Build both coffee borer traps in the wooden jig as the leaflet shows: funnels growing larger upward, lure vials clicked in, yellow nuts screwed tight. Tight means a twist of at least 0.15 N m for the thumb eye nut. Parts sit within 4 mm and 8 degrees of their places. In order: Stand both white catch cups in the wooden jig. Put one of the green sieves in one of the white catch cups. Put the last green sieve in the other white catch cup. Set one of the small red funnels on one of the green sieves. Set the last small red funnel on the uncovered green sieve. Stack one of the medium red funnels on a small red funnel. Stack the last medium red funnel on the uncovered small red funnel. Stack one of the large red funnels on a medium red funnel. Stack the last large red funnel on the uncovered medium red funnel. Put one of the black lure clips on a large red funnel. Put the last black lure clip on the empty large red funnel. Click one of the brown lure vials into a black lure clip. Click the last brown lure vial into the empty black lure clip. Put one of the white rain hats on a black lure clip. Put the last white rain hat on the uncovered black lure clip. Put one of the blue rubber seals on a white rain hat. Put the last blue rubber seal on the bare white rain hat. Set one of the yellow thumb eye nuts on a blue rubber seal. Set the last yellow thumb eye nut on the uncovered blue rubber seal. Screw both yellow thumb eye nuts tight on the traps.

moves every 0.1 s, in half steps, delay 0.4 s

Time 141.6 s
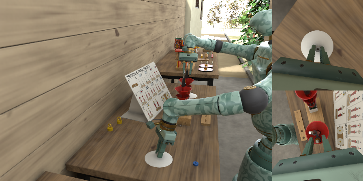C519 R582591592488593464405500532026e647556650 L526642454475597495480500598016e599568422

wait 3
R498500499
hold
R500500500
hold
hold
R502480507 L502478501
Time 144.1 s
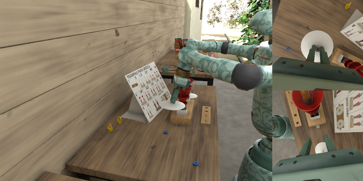C519 R593606622489594467406500533044e667562662 L548592498473596503512500599016e594547431

R525568567509498498500 L545418577501516498500
R523554552509498498500 L536432562501512498500
R519538537507498498500 L527452543501508498500
R510520517504498499500 L515474521
R503506505 L505490505500502500500
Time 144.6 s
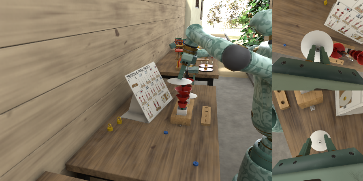C519 R599626641491596473406500533044e676567664 L560570519475596507527501596016e590533446

hold
hold
L502500501
hold
hold
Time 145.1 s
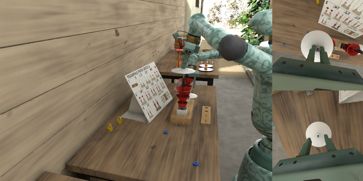C519 R602631646492597476405500531044e677569665 L563564524476597507531501595016e590529452

hold
R501516498500500500492 L508500523
R501534498 L514500548
R501544496498500499500 L519502566
R499540496 L520502568
R499534496 L518504559502500501500
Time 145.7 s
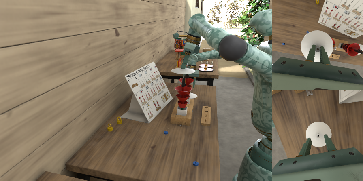C519 R602632646491597476405500532036e677569664 L564564526475597508531500595016e590529453

R501524496 L516504546
R501514498 L511506528
L506508514
L501510504
L500512500
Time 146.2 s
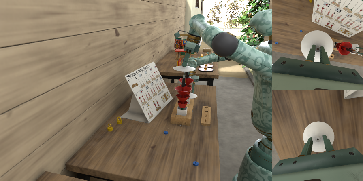C519 R601642645492596475405500531036e676573664 L568565541475597508531500595016e587528467

L502512501
L502512501
hold
L501502498
hold
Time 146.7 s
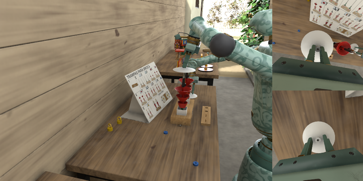C519 R601643645492596475405500531036e676573663 L568568543475597508531500595016e587529468

R502500501500500500478
hold
hold
R501500498
hold
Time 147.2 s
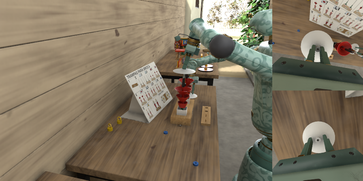C519 R601643645492596475405500531021e676573663 L568569543475597508531500595016e586530468

hold
L502518501
L502538501
L501542498
L501532498
L502524501
L502518501500500500513
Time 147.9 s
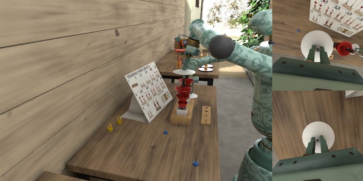C519 R601643645492596475405500531017e676573664 L569573543475597508531500595016e585532468

L500510500
hold
hold
hold
hold
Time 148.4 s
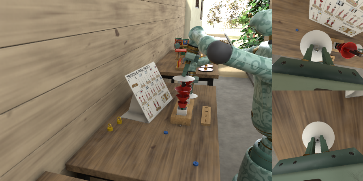C519 R601643645492596475405500531017e676573664 L568579543475597508531500595029e584535467

R500484500 L502476499
R500468500 L502452499
R499452498500498500500 L502436499
R496444491500494500500 L501438496500502500500
R488434482500488500500 L499456481501512498500
R483428472500484500500 L499480458499524498514
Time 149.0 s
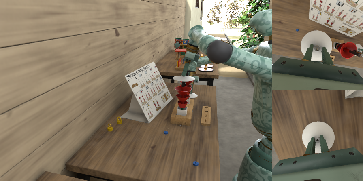C519 R601640645492596475405500532017e676572664 L568575543475597508531500595029e585533468

R483426464500480500500 L496506426499540498500
R486424461501476498500e469462493 L494526403497552497500
R493424459502474499500 L493544392497560497500
R496424457502474499500 L493556392497560497500
R500426456502474501500 L493562394499558498500
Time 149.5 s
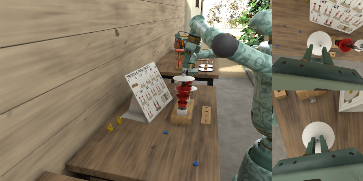C519 R598623640494596474402500521017e673566663 L568566535478597511547500588043e588529459

R504426455500474500500 L493566394498558499500
R506428456502474501500 L492570396498556499500
R504428455502474499500 L493574400498556499500
R504428455502476499500 L492576402500556500500
R505428454500476500500 L492578402500556500500
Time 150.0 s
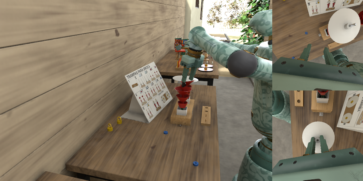C519 R597604629500597475400500497017e666556661 L566581508488597519585500552043e595543430

R503428453500476500500 L492578402500554500500
R499428454500476500500 L494578405499554502500
R493430452498478499500 L494580405500554500500
R490430454498480499500 L494582405500556500500
R485436456498482499500 L496582405500556500500
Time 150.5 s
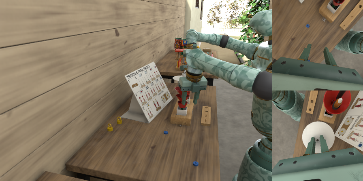C519 R598585617506597477403500475017e660546657 L564601482499597524600500505043e609555413

R484444462496484499500 L498580406500556500500
R485458471496488499500 L500578406501558498500
R489470480498492499500 L503574409501558498500e498502499
R494486490 L504556426500550500500e499504502
R499494496 L505534447499538502500e500506500
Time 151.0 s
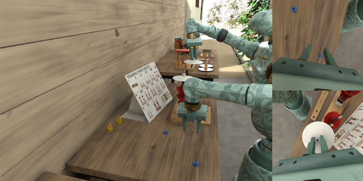C519 R595568605511597477409500458017e651535648 L562622458511597523590500456043e617561407

L506518471498522499500e500502500
L503506490
hold
hold
hold
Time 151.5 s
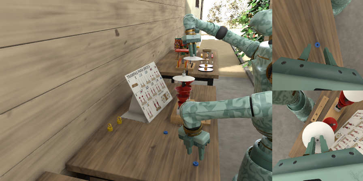C519 R593564602512597477411500455017e649532645 L563636441519596518567501426043e617562407

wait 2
R487500480 L504520509499500502496
R472502459 L508540517
R460504445 L509548513
R458504442 L507540506
R465504448 L505522504
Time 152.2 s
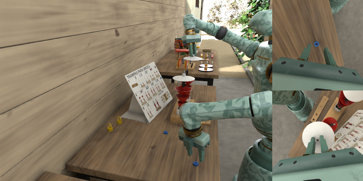C519 R592564601512596476411500455017e648532644 L563637442519597517567500425039e616562407

R471506456
R480508474
R491508487
R499510498
R501512498
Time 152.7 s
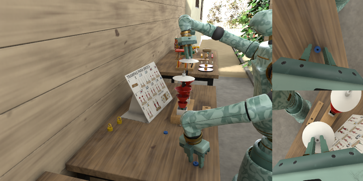C519 R582565588512597477411500455017e637532632 L564645444519597517567500426039e615564408

R500514500
R502512501
hold
hold
hold
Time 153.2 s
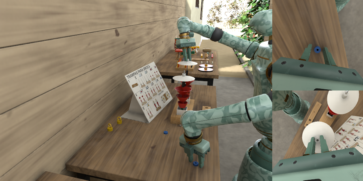C519 R581569586512597477411500455017e636534632 L564645444519597517567500425039e615564408

L500500500500500500478
hold
hold
hold
hold
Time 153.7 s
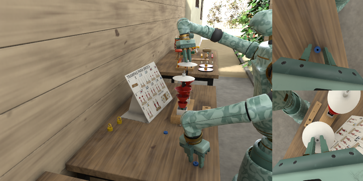C519 R581569586512597477411500455017e636535632 L564645444519597517567500425025e615564408

hold
R501520498
R501538498
R502542501
R502530501
R502524499
R500518500500500500515
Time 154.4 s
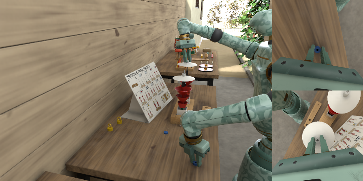C519 R581572586512597477411500455017e636537633 L564645444519597518567500425020e615564408

R500510500500500500513
hold
hold
R502502501
hold
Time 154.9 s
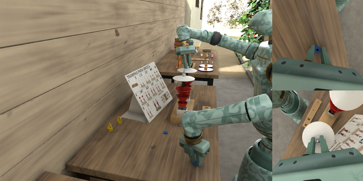C519 R581579586512597477411500455031e635541635 L564645444519597517567500425020e615564408

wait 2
R500482500 L502476501
R500460500 L501454504
R502444499 L501440527498498501500
R504440499 L499438554497496503500
R506448500 L498434580497492503500
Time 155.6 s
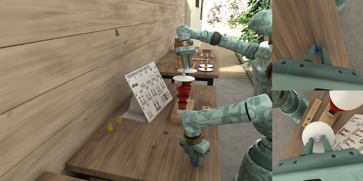C519 R581579586512597477411500455030e635540635 L564645444519597517567500425020e615564408

R515456500498500499500 L499430598497490503500
R538464498498502499500 L500428604499490504500
R558470500498502499500 L499426606499490502500e457472534
R560478507 L500426604502488501500
R547484511502498501500 L500426604502486499500
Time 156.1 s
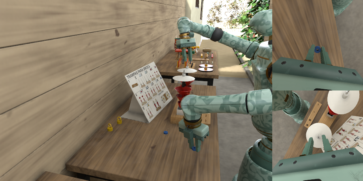C519 R582566586512596477411500455030e637532632 L564629457516597516570500428020e613561410

R527490508 L498426601504486499500
L498422601505486497500
L499420599505484497500
L501420600507482496500
L503418599507482496500
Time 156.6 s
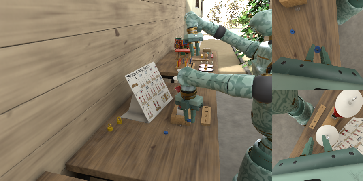C519 R594560587511597476411499455030e644530639 L564610483514598516577500436020e601553420

L506418597507482498500
L508420598506480500500e475456566
L509420598504478499500e478458571
L514424598502478501500e484456579
L517432594500480500500
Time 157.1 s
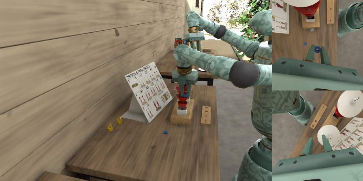C519 R594560587511597476411500455030e644530639 L564589509514597522586500449020e591545436

L515444579498486501500
L513462556497490503500
L506480529499494502500
hold
hold
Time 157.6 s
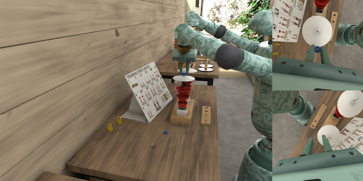C519 R594560588511597476411500455030e644530639 L567570534510596525594500465020e587533456

hold
hold
hold
hold
L506506516
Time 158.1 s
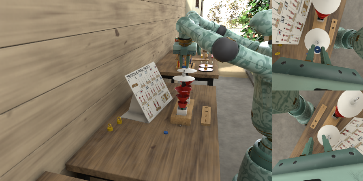C519 R594560587511597476411500455030e644530639 L568567539508597525595500469020e587532460

L510512530
L509516527
L504514514
L501512502
L502510499
L502512499
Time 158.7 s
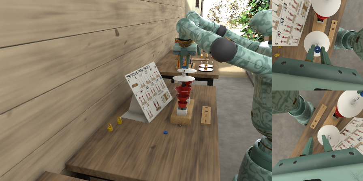C519 R594560588511596476411500455030e644530639 L569569544508597524595500469020e586532463

L502512501
hold
hold
hold
L502506499
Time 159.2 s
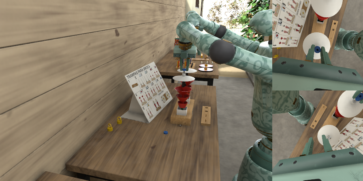C519 R594560587511597476411500455030e644530639 L569572544508597525595500469020e585534463

L501514498
L500518500
L500514500500500500515
L502508501500500500513
hold
hold
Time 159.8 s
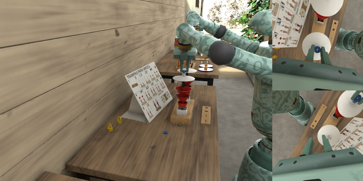C519 R594560587511597476411500455030e644530639 L569574544508597525595500469020e585536463

hold
hold
L502480499
L502458499
L502444501
L500440500
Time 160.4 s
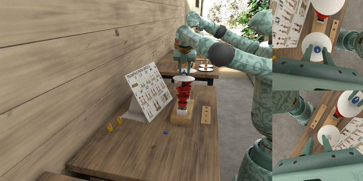C519 R594560587511597476411500455030e644530639 L569576544508597525595500469033e584537463

L500444500
L502452499
L502470499
hold
hold
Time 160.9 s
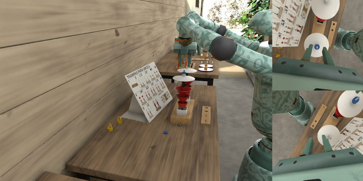C519 R594560587511597476411500455030e644530639 L569563544508597525595500469033e587530465

hold
hold
B500501499
B499505491
B497512475
B496520458
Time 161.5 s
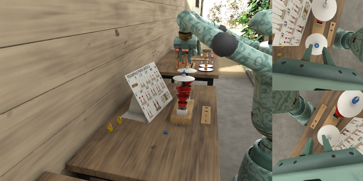C519 R594560587511597476411500455030e644530639 L569560544508597525595500469033e588528465

B495527444
B494532435
B494534432
B494533434
B495528442
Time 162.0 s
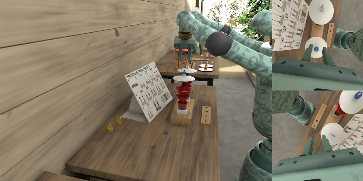C519 R601560591509596475406500465030e656530637 L571560551511597523591500458033e581528470

B495522454
B497514471
hold
hold
hold
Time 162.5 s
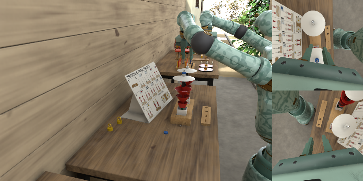C519 R615560596503597474401500486030e679530629 L577560563516597521580500440033e570528482

hold
hold
hold
hold
L487504480500502500500
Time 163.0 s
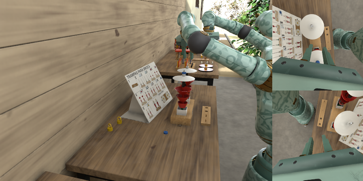C519 R616560596503596474401500488030e681530628 L578560564516597520578500438033e569528484

L471512454500506500510
L452520428500508500500
L440526412498508501500
L435530407495508505500
L435536407492506506500
L438548410489500509500
